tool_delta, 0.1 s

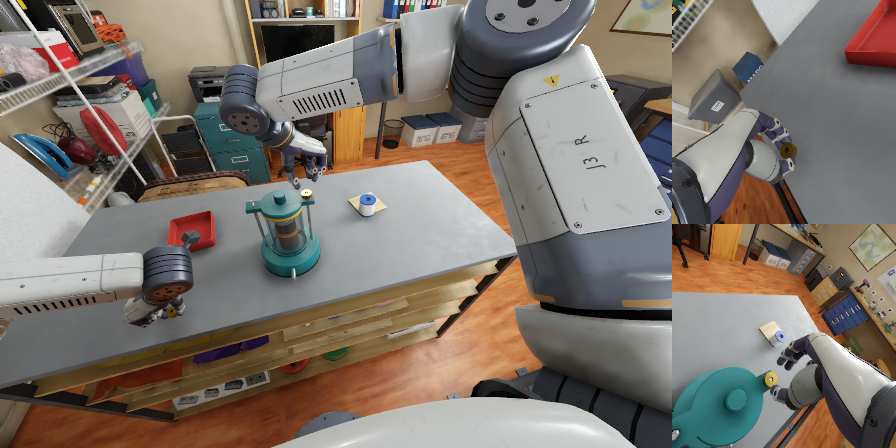R -75 303 450, 0 100 0, 65 0 76, 31, tips 15 24 124, 24 70 125, 6 70 125, -10 40 66, -22 39 60. L -389 524 227, 0 100 0, 100 0 0, 17, tips 15 -31 124, 23 -64 125, 6 -62 125, -10 -43 56, -22 -42 51. Base. Camera 568, 0 71 70, 100 0 0

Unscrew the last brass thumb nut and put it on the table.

R499501500t500500500i500500500m500499500r500500500l500500500 L498499502500500500485t502474490i498513495m500512495r500500500l501501501 B500500500
